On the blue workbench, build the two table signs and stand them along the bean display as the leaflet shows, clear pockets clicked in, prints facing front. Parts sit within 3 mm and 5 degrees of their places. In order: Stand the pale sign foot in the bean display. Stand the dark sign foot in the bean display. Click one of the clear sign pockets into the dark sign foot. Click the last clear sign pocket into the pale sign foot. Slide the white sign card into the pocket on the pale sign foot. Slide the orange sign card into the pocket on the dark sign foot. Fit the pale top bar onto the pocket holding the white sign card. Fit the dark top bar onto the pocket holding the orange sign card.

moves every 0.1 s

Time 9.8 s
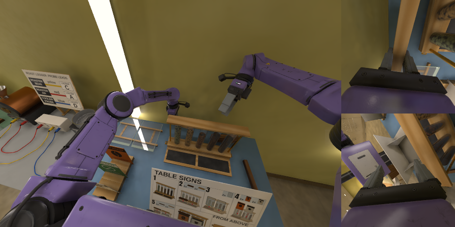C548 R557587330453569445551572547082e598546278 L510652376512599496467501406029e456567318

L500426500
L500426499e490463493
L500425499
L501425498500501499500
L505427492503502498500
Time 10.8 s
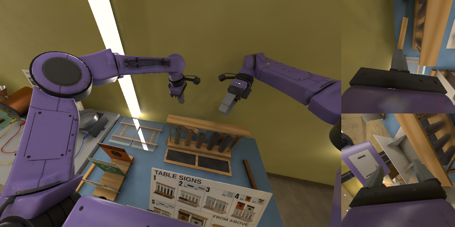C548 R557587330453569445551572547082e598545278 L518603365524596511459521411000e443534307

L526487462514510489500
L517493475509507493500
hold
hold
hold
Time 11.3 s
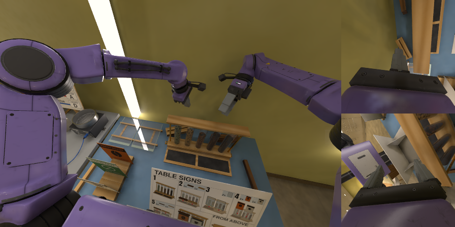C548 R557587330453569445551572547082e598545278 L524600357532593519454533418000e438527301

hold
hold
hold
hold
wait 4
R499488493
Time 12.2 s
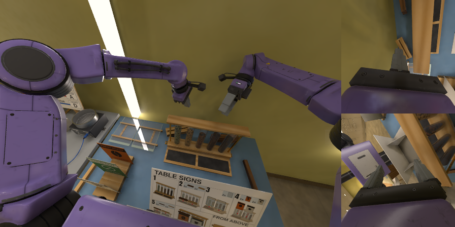C548 R557587330453569445551572547082e598545278 L524600356532593519454533418000e438527301

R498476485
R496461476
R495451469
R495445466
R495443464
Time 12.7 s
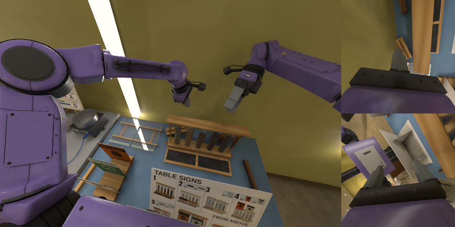C548 R555573321453569445551572547082e602538270 L524600356532593519454533418000e438527301

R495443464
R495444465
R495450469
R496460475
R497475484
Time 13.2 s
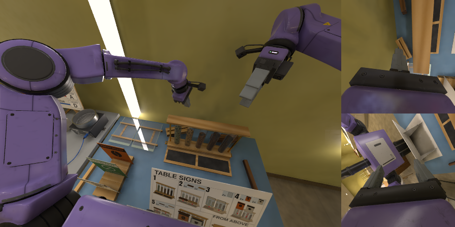C548 R553552308453569445551572547082e605530260 L524600357532593519454533418000e438527301

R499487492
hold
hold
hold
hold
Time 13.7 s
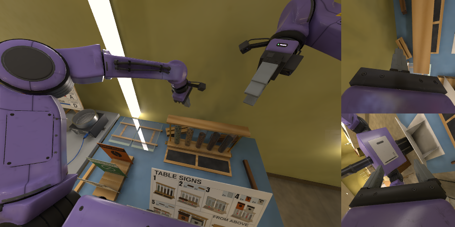C548 R553549306453569445551572547082e605529258 L524600356532593519454533418000e438527301

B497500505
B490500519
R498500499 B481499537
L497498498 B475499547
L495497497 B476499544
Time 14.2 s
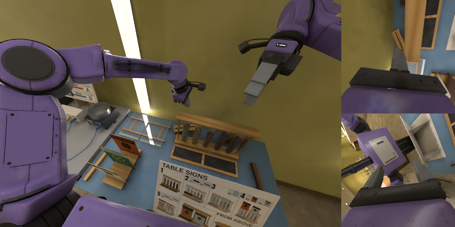C548 R553549306453569445551572546082e606529258 L524601356532593519454533418000e440527303

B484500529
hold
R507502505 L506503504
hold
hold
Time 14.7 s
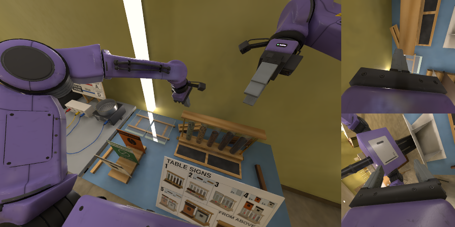C548 R553549306453568445551573546082e604529257 L523601356532593519454533417000e437527300

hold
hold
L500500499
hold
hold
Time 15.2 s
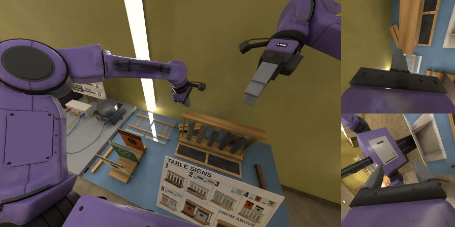C548 R553549306453569445551572547082e605529258 L524601356532593519454533418000e438527301

hold
hold
L491507507497500499540
L483516516493500497540
L473528527489499496540
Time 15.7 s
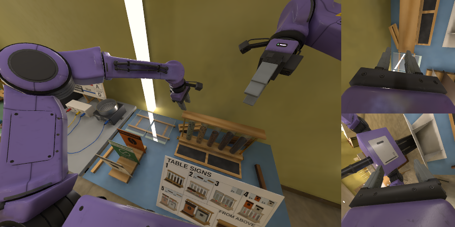C547 R553549306453569445551572547082e605529259 L521603359534593515454530416050e437529303

L467535533486498494540
L469543535485496493533
L476548533485493491500e491550526
L492554528486489491500e501550524
L508557521487485490500
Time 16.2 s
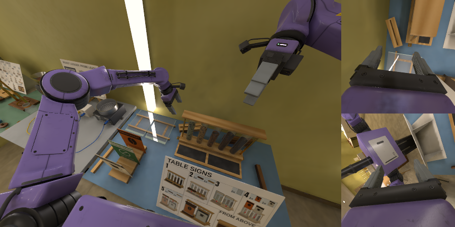C548 R553549306453569445551572547082e605529258 L512621372543590500464517408082e433546313

L523558515489482491500
L532557509491480491500
L538556506492479491500
L539555505492479491500
L538557505493480492500
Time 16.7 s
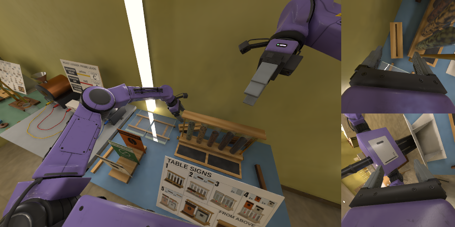C548 R553549306453569445551572547082e605529259 L524644376554584500492506400082e442563318

L535557504493481492500e528546504
L526555503495486494500e524546501
L517549501497491496500e517541498
L509540501
L504531500501498499500
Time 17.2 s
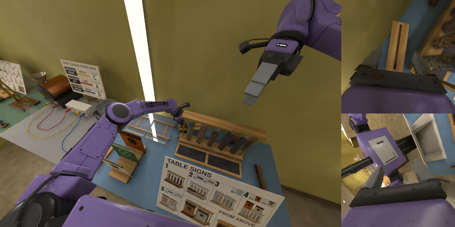C548 R553549306453569445551572547082e605529258 L533665377559581504507499400082e451580319

L502520500
L501512500
hold
hold
hold
hold
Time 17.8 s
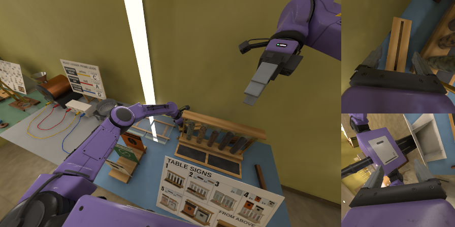C548 R553549306453569445551572547082e605529258 L533669377559581505508500400082e453584318

L500509499
L500519500
L500526499
L500526500
L500519500
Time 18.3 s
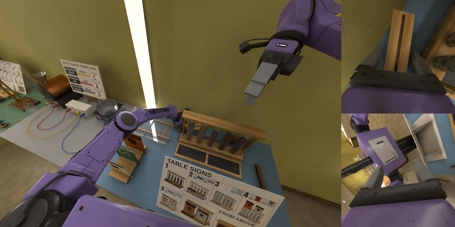C548 R553549306453569445551572547082e605529258 L533676377559581505507500400082e455590316

hold
hold
hold
L499500500
L499500500500500500460
L499500500500500500460
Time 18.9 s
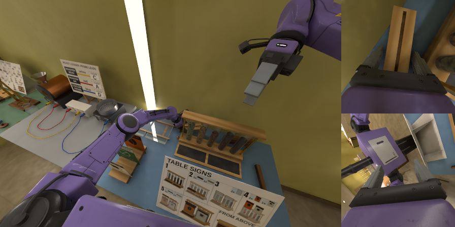C548 R553549306453569445551572547082e605529258 L533678377559581505508500400065e456592316

L500500500500500500460
L500500500500500500490
L499492501500500500490
L497477501500500500490
L494458503
L492441504
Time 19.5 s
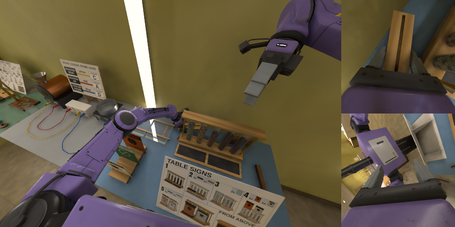C548 R553549306453569445551572547082e605529258 L532673377559581505508501400064e454587317

L490431504e476450507
L490426504e475449503
L490424504e478451500
L491424504e481452496
L490424504e484455494
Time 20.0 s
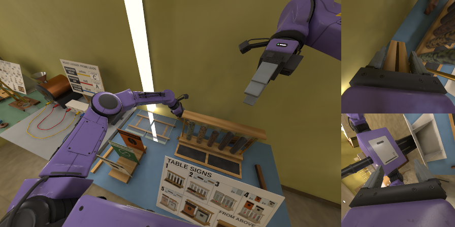C548 R553549306453569445551572547082e605529258 L528645379559581505508501400064e445567319

L490424504e485460493
L490424504e487463491
L490424504e490466491
L492424502e492468490
L495424500500501500500e495469488
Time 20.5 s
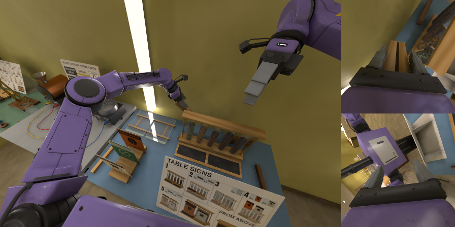C548 R553549306453569445551572547082e605529258 L524615381559581505508500400064e440552315

L504431489500503500500e497471488
L517444473501506499500
L531462457501509499500
L540480447502510499500
L545493442502511499500
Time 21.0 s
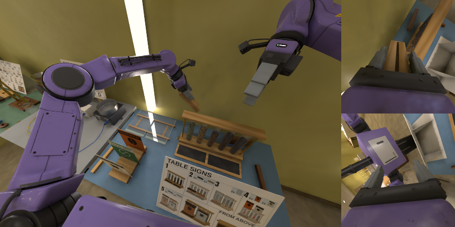C548 R553549306453569445551572547082e605529258 L531595370559580501500502400064e440541311

L546501440502511498500
L545505439501512498500e513492495
L544509437500512499500e517495496
L543515432497512501500e522499498
L543521424493513503490
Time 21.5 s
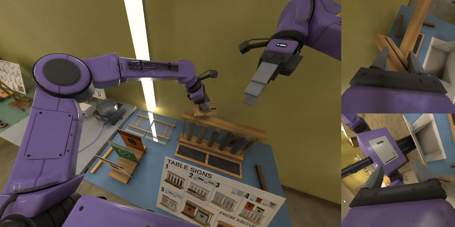C548 R553549306453569445551572546082e605529258 L550596347561579497486507401054e445535306

L540520436495511502460
L498501504500499500460
L484500526500496500481
L478490537
hold
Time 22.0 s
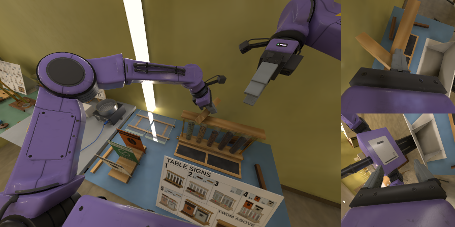C548 R553549306453569445551572546082e604529258 L553597342561579495483507402000e446534306

hold
hold
hold
hold
hold
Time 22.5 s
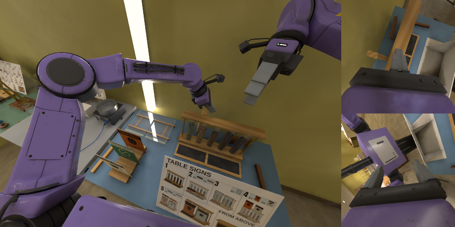C548 R553549306453569445551572547082e604529259 L552597343561579495484507402000e446534307

hold
hold
hold
hold
hold
